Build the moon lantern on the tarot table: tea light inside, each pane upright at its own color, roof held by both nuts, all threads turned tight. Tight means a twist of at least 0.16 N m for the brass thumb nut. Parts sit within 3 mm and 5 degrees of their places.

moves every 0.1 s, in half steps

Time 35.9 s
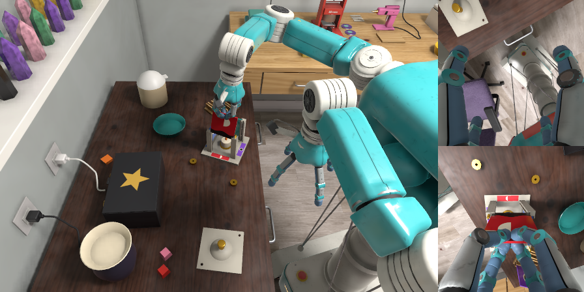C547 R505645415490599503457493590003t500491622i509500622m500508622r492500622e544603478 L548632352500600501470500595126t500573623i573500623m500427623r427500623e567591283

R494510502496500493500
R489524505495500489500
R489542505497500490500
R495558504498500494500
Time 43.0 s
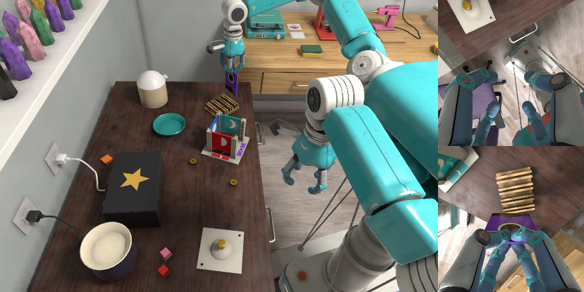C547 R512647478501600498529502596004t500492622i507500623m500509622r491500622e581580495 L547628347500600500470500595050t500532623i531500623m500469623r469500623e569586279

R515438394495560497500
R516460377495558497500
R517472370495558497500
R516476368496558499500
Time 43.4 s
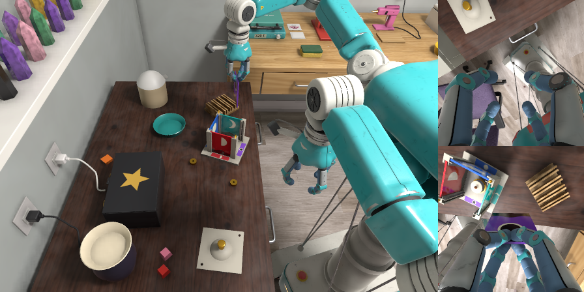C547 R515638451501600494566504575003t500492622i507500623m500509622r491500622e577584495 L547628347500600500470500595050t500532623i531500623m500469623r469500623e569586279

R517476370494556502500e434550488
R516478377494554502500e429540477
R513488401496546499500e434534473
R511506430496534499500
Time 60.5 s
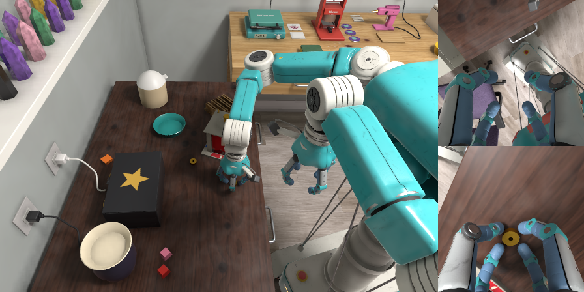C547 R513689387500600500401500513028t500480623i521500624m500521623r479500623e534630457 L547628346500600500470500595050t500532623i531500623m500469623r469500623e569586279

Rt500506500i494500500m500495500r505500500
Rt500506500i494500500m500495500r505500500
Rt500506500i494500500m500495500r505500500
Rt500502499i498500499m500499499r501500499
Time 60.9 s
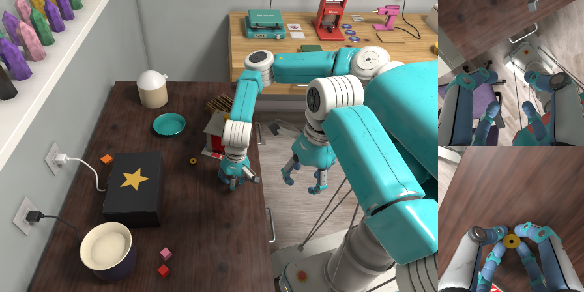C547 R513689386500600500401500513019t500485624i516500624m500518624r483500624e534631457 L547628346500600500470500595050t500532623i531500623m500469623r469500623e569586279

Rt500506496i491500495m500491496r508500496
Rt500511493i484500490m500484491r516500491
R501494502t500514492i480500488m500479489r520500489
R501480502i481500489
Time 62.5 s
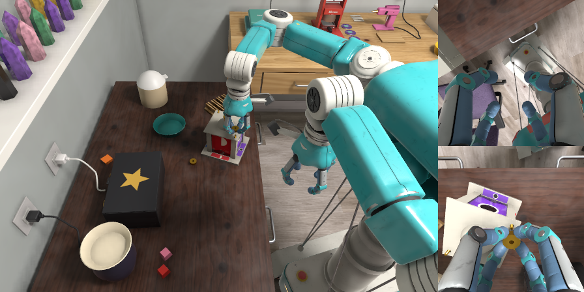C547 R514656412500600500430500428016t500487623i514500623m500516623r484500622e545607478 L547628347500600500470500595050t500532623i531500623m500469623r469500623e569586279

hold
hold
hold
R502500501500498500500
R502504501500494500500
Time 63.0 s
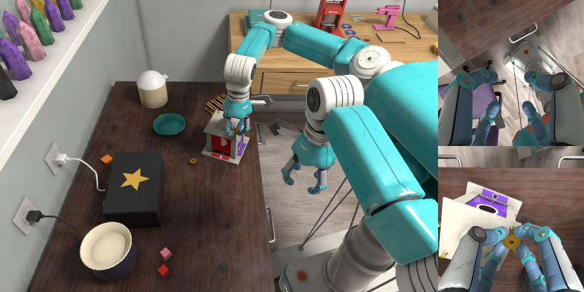C547 R514657412500600500431500427016t500487623i514500623m500516623r484500622e545608478 L547628346500600500470500595050t500532623i531500623m500469623r469500623e569586279

R504508501500490500500
R504508499500486500500
R502506499500486500500
R500504500500488500500
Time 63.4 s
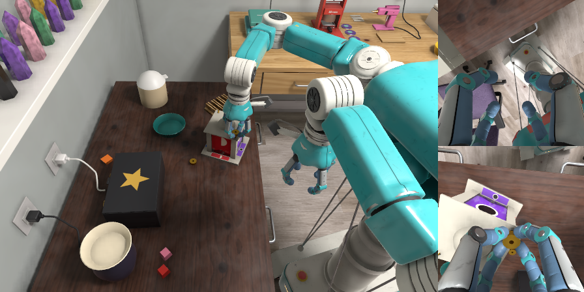C547 R514659412500600500438500421016t500487623i514500623m500516623r484500622e545609479 L547628346500600500470500595050t500532623i531500623m500469623r469500623e569586279

R501504502500488500500
R502506501501488502500
R502506499501490502500
R500504500500494500500
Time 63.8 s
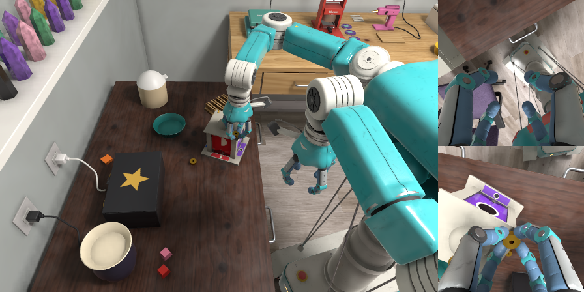C547 R514661412500600500445500417016t500487623i514500623m500516623r484500622e545610479 L547628346500600500470500595050t500532623i531500623m500469623r469500623e569586279

R500504500
R502498499
R500496500
hold
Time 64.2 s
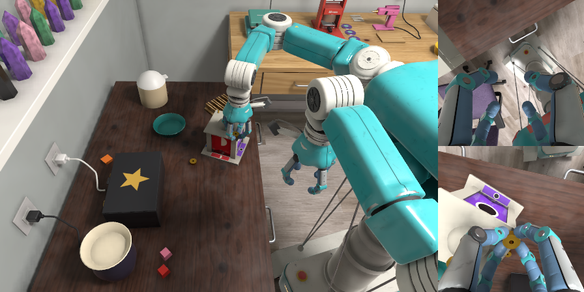C547 R514661412500600500446500416016t500487623i514500623m500516623r484500622e545610479 L547628347500600500470500595050t500532623i531500623m500469623r469500623e569586279

hold
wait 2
R500498500500504500500
R500498500500534500500
R500498500498572501500
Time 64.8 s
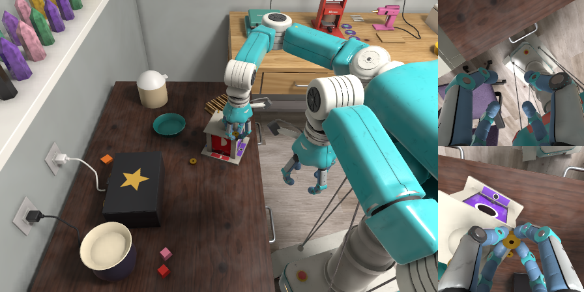C547 R514661412500600500438500422016t500487623i514500623m500516623r484500622e545610478 L547628347500600500470500595050t500532623i531500623m500469623r469500623e569586279

R500500500498594501500
R501500502500600500500
R501500502500598500500
R501500502500598500500
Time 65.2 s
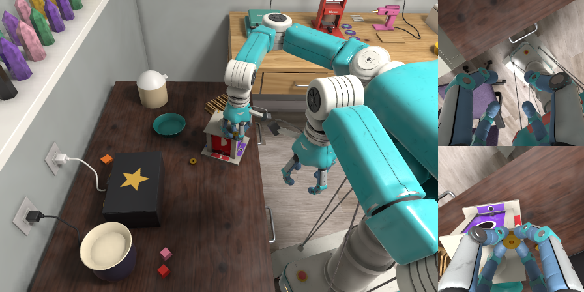C547 R514661412500600499402500479016t500487623i514500623m500516623r484500622e545610479 L547628346500600500470500595050t500532623i531500623m500469623r469500623e569586279

R499500502500598500500i482500490m499481489
R499500502500600500500
R501500504500600500500
R501500504500598500500
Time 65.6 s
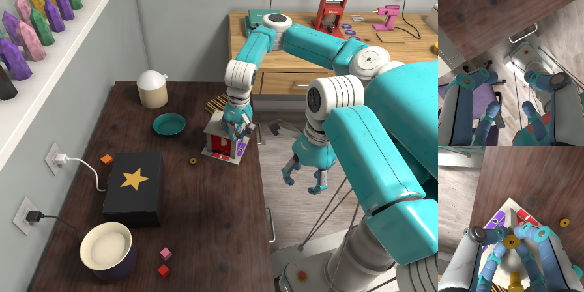C547 R514661412499600499413500549016t500487623i514500623m500516622r485500622e545611479 L547628346500600500470500595050t500532623i531500623m500469623r469500623e569586279

R501498504500600500500
R501500504502600499500
R501500504499598498500
R502500506499598498500
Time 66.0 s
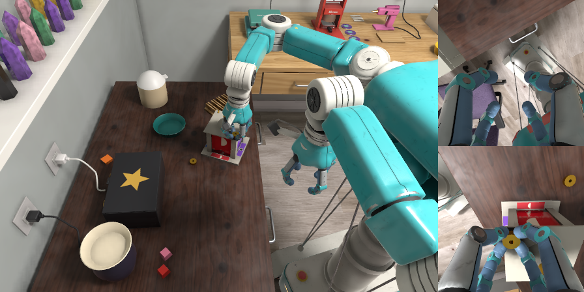C547 R514661412500600499467501594016t500487623i514500623m500516622r485500622e545611478 L547628346500600500470500595050t500532623i531500623m500469623r469500623e569586279

R504500505500598500500
R504500505502598499500
R503500503502598499500
R503500503500600500500
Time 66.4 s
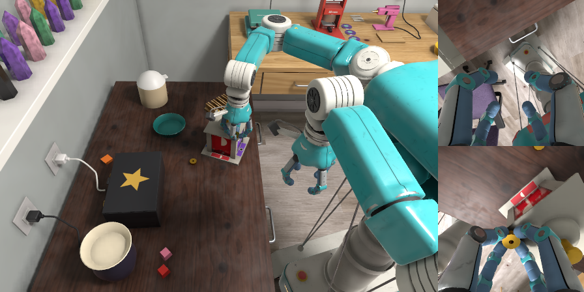C547 R514662412499600500536501593016t500486623i514500623m500516622r485500622e545611478 L547628346500600500470500595050t500532623i531500623m500469623r469500623e569586279

R503500503500600500500
R505500503499598498500
R505500503499598498500
R505500503499598498500
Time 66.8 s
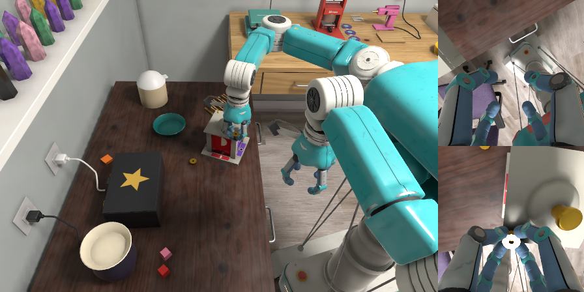C547 R514662412499600499589501546016t500486623i514500623m500516622r485500622e545612479 L547628346500600500470500595050t500532623i531500623m500469623r469500623e569586279

R505500503500598500500
R504500501500598500500
R504500501499596498500
R504500501499598498500
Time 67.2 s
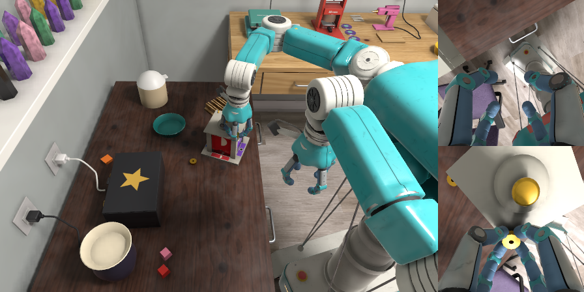C547 R514662412499600499597501476016t500486623i514500623m500516622r485500622e545612479 L547628347500600500470500595050t500532623i531500623m500469623r469500623e569586279

R504500501499598498500
R504500499500596500500
R504500499500598500500
R504500499500598500500t500510495i486500493m499486493r514500493
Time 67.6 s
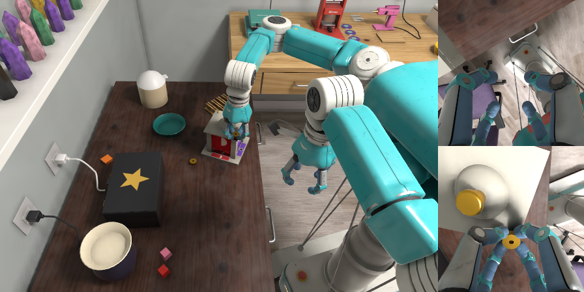C547 R514662412499600500557500418016t500486623i514500623m500516622r485500622e545612479 L547628347500600500470500595050t500532623i531500623m500469623r469500623e569586279

R502498499499598498500t500504498i495500498m500495498r505500498
R502498499499596498500t500499500i501500500m500501500r499500500
R502498499500574500500t500498500i502500500m500502500r498500500
R502496499500540500500t500497500i503500500m500503500r497500500
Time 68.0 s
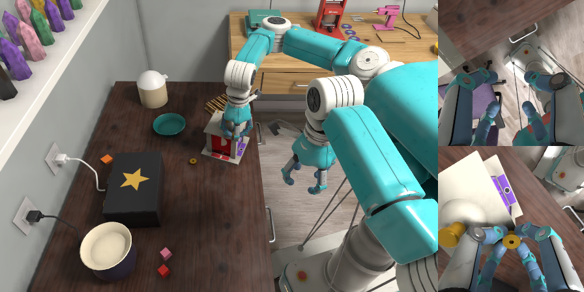C547 R514662412500600500496500400020t500485623i516500623m500518623r483500623e545613478 L547628347500600500470500595050t500532623i531500623m500469623r469500623e569586279

R502494499498488501500t500496500i504500500m500504500r496500500
R500494500498438501500t500494500i505500500m500505500r495500500
R501496502500410500500m500502500r497500500
R502496499501404502500r499500500
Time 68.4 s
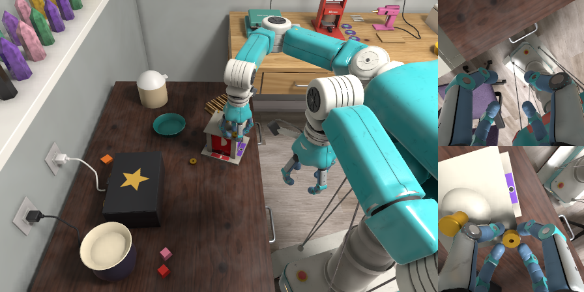C547 R514661412500600499529499404030t500479623i520500623m500522623r478500623e545612479 L547628347500600500470500595050t500532623i531500623m500469623r469500623e569586279

R502494499501406502500
R502494501500404500500i501500500
R502496501500404500500
R502498499500406500500
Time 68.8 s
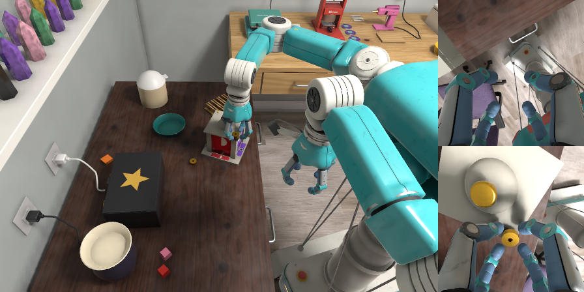C547 R514661412500600499584500446031t500478623i522500623m500522623r478500623e545612479 L547628346500600500470500595050t500532623i531500623m500469623r469500623e569586279

R500498500501404502500
R500498500501404502500
R502498501502404499500
R502498501502404499500
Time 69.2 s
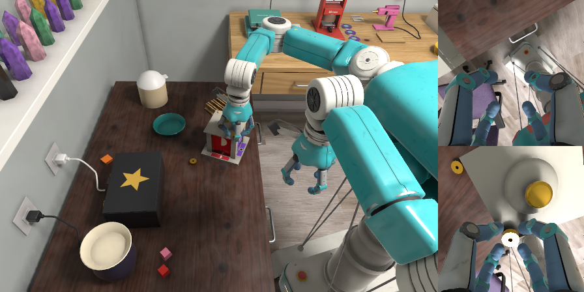C547 R514661412500600500599500513031t500478623i522500623m500522623r478500623e545613478 L547628347500600500470500595050t500532623i531500623m500469623r469500623e569586279

R502496499500404500500
R502496499500404500500
R502498501500404500500
R501498502500404500500
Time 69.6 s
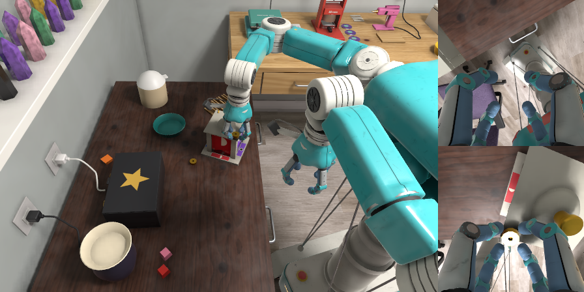C547 R514661412500600500567500575031t500478623i522500623m500522623r478500623e545613478 L547628346500600500470500595050t500532623i531500623m500469623r469500623e569586279

R501498502500404500500
R502496499500404500500
R502496499500404500500
R502498499500404500500
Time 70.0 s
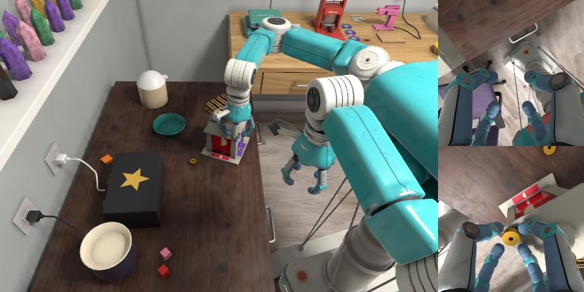C547 R514661412500600500503500600031t500478623i522500623m500522623r478500623e545613478 L547628346500600500470500595050t500532623i531500623m500469623r469500623e569586279

R502498501500404500500
R502498501500404500500
R500496500500404500500
R500498500500406500500
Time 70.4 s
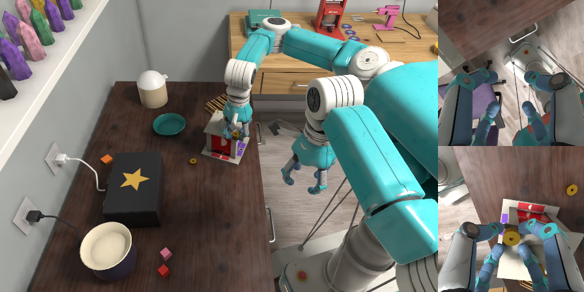C547 R514661412500600500437500577031t500478623i522500623m500522623r478500623e545613478 L547628347500600500470500595050t500532623i531500623m500469623r469500623e569586279

R502498499500404500500
R502498501500402500500
R502496501500404500500
R500496500500404500500
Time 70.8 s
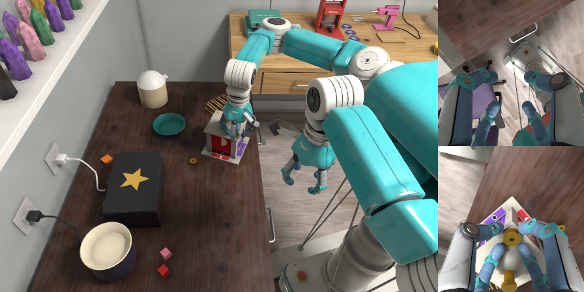C547 R514661412500600500402500518031t500478623i522500623m500522623r478500623e545613478 L547628346500600500470500595050t500532623i531500623m500469623r469500623e569586279

R500498500500404500500
R502498499500406500500
R502498501500424500500
R502498501500446500500
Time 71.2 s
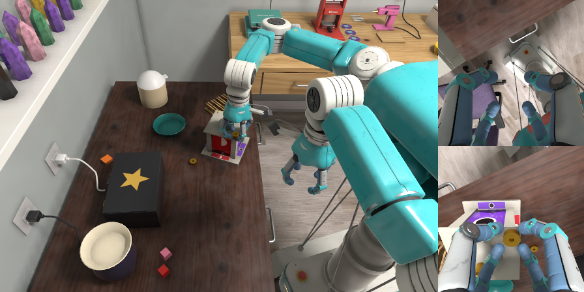C547 R514661412500600500411500454031t500478623i522500623m500522623r478500623e545613478 L547628346500600500470500595050t500532623i531500623m500469623r469500623e569586279

R502498499500472500500
R502498499500490500500
hold
hold
R500500500
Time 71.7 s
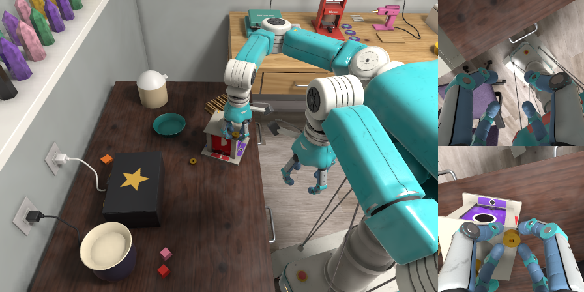C547 R514661412500600500418500443031t500478623i522500623m500522623r478500623e545613478 L547628346500600500470500595050t500532623i531500623m500469623r469500623e569586279

R498500501t500504500i496500500m500497500r503500500
R500500500500504500500t500505500i495500500m500496500r504500500
R500498500500514500500t500505500i495500500
R502498499500550500500t500505500i495500500m500496500r504500500
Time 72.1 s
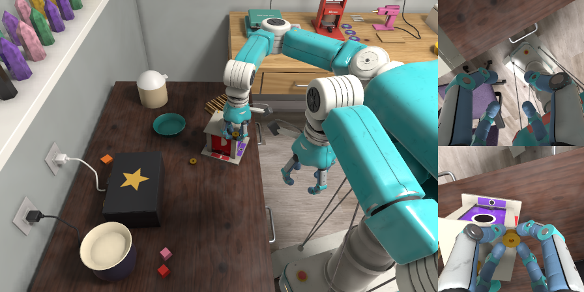C547 R514661412500600500415500447023t500482623i518500623m500519623r481500623e545614478 L547628346500600500470500595050t500532623i531500623m500469623r469500623e569586279

R502496499501588502500t500503500i499500500m500496500r504500500
R500496500501608502500t500500499m500496500r504500500
R500498500500612500500t500499499m500501500r505500500
R500498500500612500500t500507497i491500496m500494497r506500497
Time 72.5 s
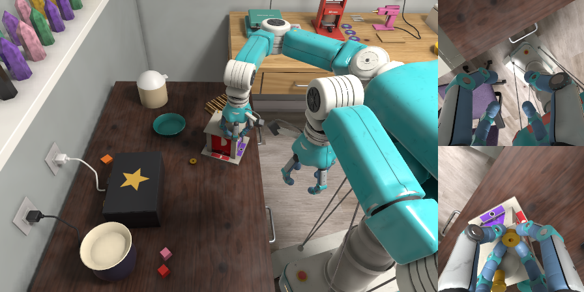C547 R514661412500600500401500517021t500482623i518500624m500516623r484500623e544614478 L547628347500600500470500595050t500532623i531500623m500469623r469500623e569586279

R502498499500612500500t500512495i485500493m500488494r511500494
R502496499501612502500t500511496i487500494
R500496500501612502500t500511495i486500493m500488494r512500493
R500496500498612501500r512500494
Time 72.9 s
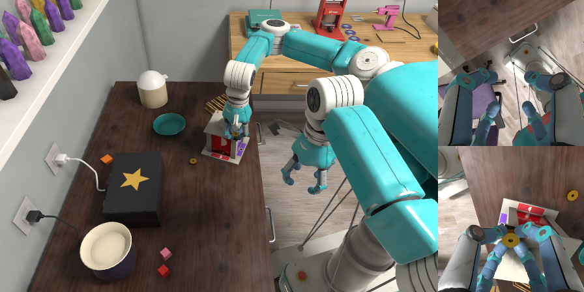C547 R514662412500600501445500583017t500484623i515500623m500514622r485500622e544614478 L547628347500600500470500595050t500532623i531500623m500469623r469500623e569586279

R500496500498612501500t500511495i486500493m500488494r513500493
R500496500501612502500t500512494i484500492m500486493r515500492
R500496500501612502500t500514493i483500491m500484491r517500491
R500496500501612502500i482500490m500483491r518500490
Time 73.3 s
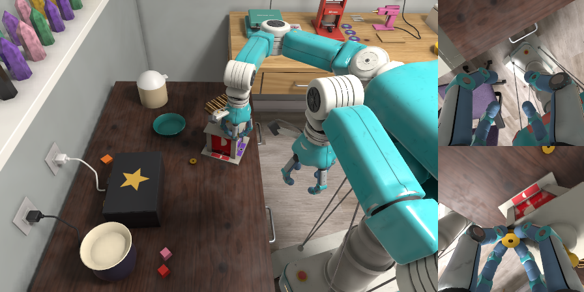C547 R514662412500600500524500597016t500485623i515500623m500514622r485500622e545615478 L547628346500600500470500595050t500532623i531500623m500469623r469500623e569586279

R500496500500612500500
R500496500500612500500
R500496500500612500500
R500496500501612502500
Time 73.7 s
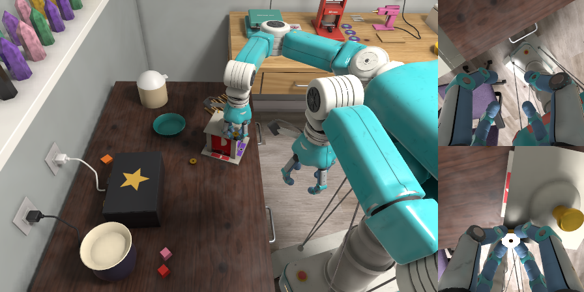C547 R514662412500600500587500548016t500485623i515500623m500514622r485500622e544615478 L547628347500600500470500595050t500532623i531500623m500469623r469500623e569586279

R501496502501610502500
R501496502500610500500
R499496502500612500500
R501496502500612500500e500494500
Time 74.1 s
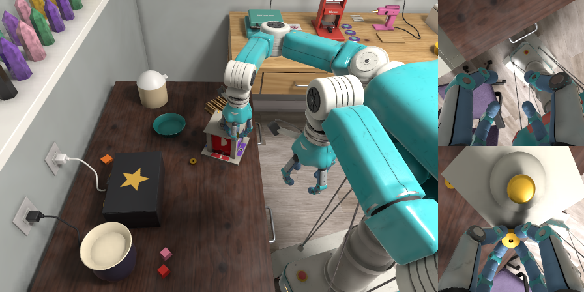C547 R514662412500600500595500469016t500485623i515500623m500514622r485500622e544616478 L547628346500600500470500595050t500532623i531500623m500469623r469500623e569586279

R501496502500612500500
R501496502500612500500
R501496502500612500500t500510495i486500493m500487493r513500493
R501496502500612500500t500504498i495500498m500495498r505500498
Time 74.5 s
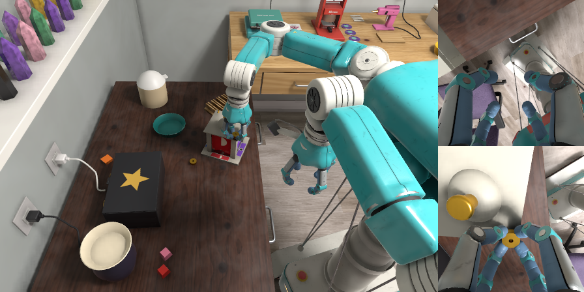C547 R514662412500600500543500410016t500485623i515500623m500514622r485500622e545615478 L547628346500600500470500595050t500532623i531500623m500469623r469500623e569586279

R501494502500606500500t500499500i501500500m500501500r499500500
R501492502500574500500t500498500i502500500m500502500r498500500
R502492501t500497500i503500500m500503500r497500500
R502494501500468500500t500496500i503500500m500504500r496500500
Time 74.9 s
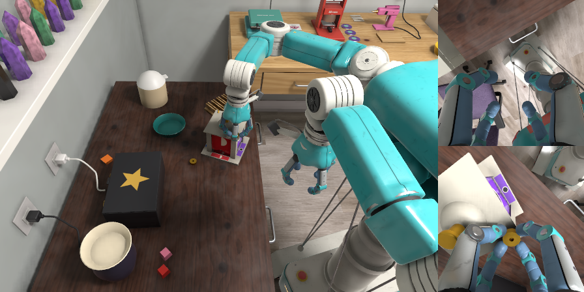C547 R514661412500600500491500400022t500482623i518500623m500517623r483500623e544615478 L547628347500600500470500595050t500532623i531500623m500469623r469500623e569586279

R502496501500416500500i503500500
R502498499500392500500t500497500r497500500
R502498499500390500500m500502500r498500500
R502496499500390500500i501500500
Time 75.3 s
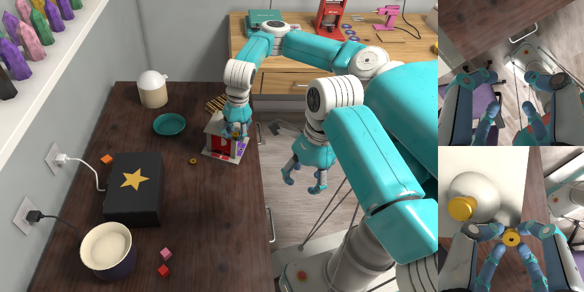C547 R514661412500600500557500418029t500479623i521500623m500520623r480500623e544615478 L547628347500600500470500595050t500532623i531500623m500469623r469500623e569586279

R501496502500388500500r499500501
R501498502500388500500
R502498499500388500500
R502498499500390500500
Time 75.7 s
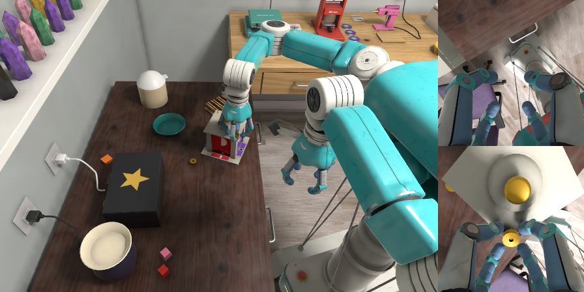C547 R514661412500600500599500485030t500478623i521500623m500521623r479500624e544615478 L547628347500600500470500595050t500532623i531500623m500469623r469500623e569586279

R502496499500390500500
R502496501500390500500
R502496501500388500500
R502498499500390500500
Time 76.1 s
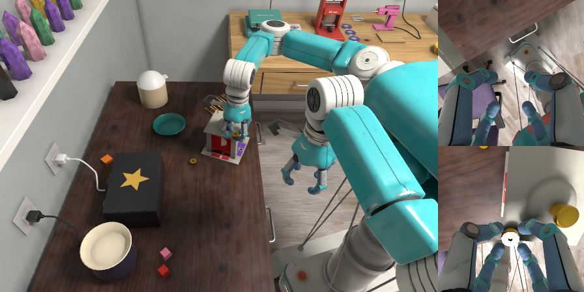C547 R514661412501600500579499562030t500478623i521500623m500521623r479500624e544615478 L547628346500600500470500595050t500532623i531500623m500469623r469500623e569586279

R500498500500390500500
R500498500500390500500
R502496501498388501500
R502496501498390501500
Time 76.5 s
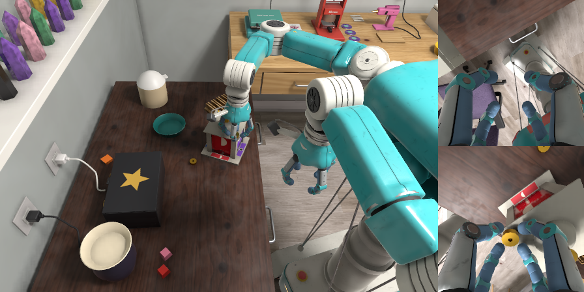C547 R514661412500600500509500600030t500478623i521500623m500521623r479500624e544615478 L547628346500600500470500595050t500532623i531500623m500469623r469500623e569586279

R502498501500390500500
R500498500500390500500
R500498500500388500500
R502496499500388500500
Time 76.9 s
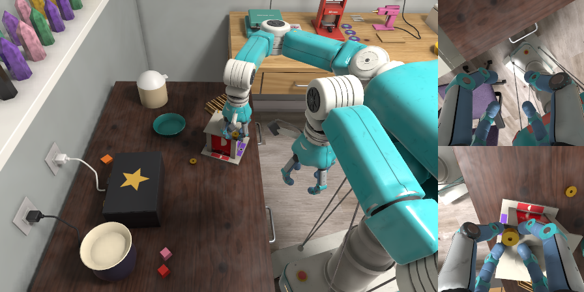C547 R514661412500600500434500575030t500478623i521500623m500521623r479500624e545615478 L547628346500600500470500595050t500532623i531500623m500469623r469500623e569586279

R502496499500390500500
R502498499500390500500
R502498501500390500500
R502498501500390500500
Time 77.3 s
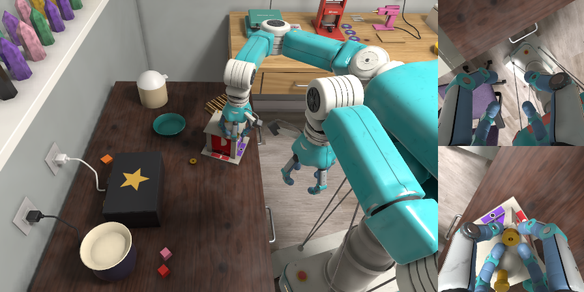C547 R514661412500600500400500503030t500478623i521500623m500521623r479500624e545614478 L547628346500600500470500595050t500532623i531500623m500469623r469500623e569586279

R500496500500396500500
R500498500500420500500
R502500499500448500500
R502500501500474500500
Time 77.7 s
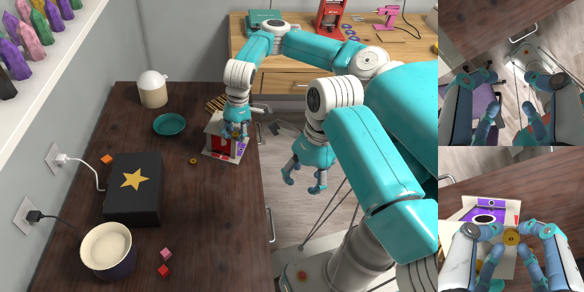C547 R514661412500600500415500447030t500478623i521500623m500521623r479500624e545614478 L547628346500600500470500595050t500532623i531500623m500469623r469500623e569586279

hold
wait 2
R502498499
R502500499t500504500i495500500m500497501r505500500
R502500499500504500500t500505500i494500500m500496501r506500500
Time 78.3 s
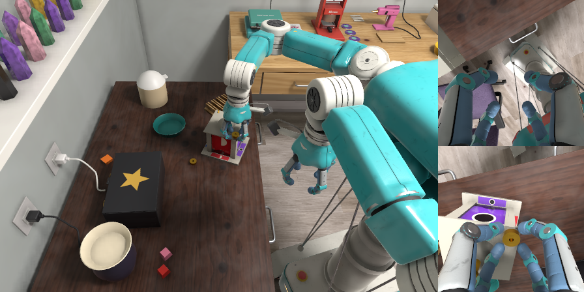C547 R514661412500600500417500444029t500479623i521500623m500521623r479500624e545615478 L547628346500600500470500595050t500532623i531500623m500469623r469500623e569586279

R502498499500514500500t500505500m500495500r506500500
R500498500500550500500t500505500i494500500m500494500r506500500
R500498500500588500500t500505500i499500500m500494500r507500500
R500498500500608500500t500500499i499500499m500494500r501500499e501494502
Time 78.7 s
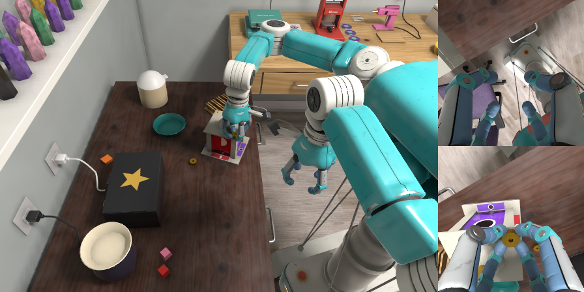C547 R514661412500600500403500476019t500484624i517500624m500516624r484500625e544615478 L547628347500600500470500595050t500532623i531500623m500469623r469500623e569586279

R502498499500612500500t500505497i492500496m500494497r508500496
R502498499501612502500t500510494i484500492m500487492r515500491
R502498499501612502500t500514493i480500490m500483489r520500489
R500496500500612500500
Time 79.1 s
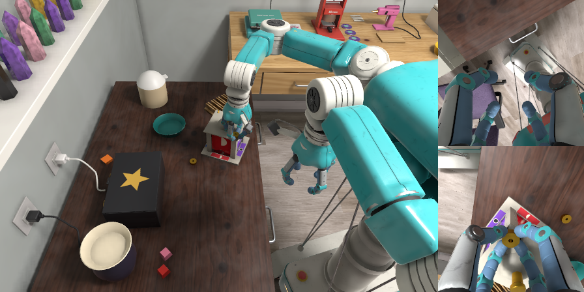C547 R514662412500600500416500554017t500485623i515500623m500515623r485500624e544614478 L547628347500600500470500595050t500532623i531500623m500469623r469500623e569586279

R500496500500612500500
R500496500500614500500m500483490r520500489
R500496500501612502500i481500490m500482490r521500488
R500496500501612502500t500514493i480500489m500481489r522500487
